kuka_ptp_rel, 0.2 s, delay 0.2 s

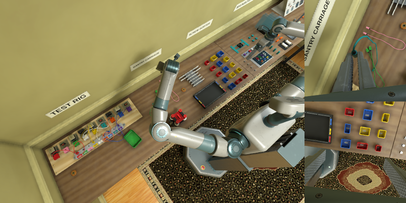R joints -5 124 16 113 125 -85 27, 438 -460 403, 0 0 -100, 0 -100 0, 128. L joints 112 46 -82 95 94 -85 -9, 693 244 459, 44 -20 -87, -80 -53 -28, 11. Torso joints 693. Base. Camera 243 668 1353, 32 -24 -92, -59 -81 0

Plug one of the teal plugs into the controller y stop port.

R: PTP_REL {A1 0.00, A2 -0.02, A3 -0.02, A4 0.06, A5 -0.03, A6 0.04, A7 0.04}
L: PTP_REL {A1 0.23, A2 1.80, A3 3.16, A4 0.88, A5 1.44, A6 5.46, A7 3.58}
L: GRIP(0.0)
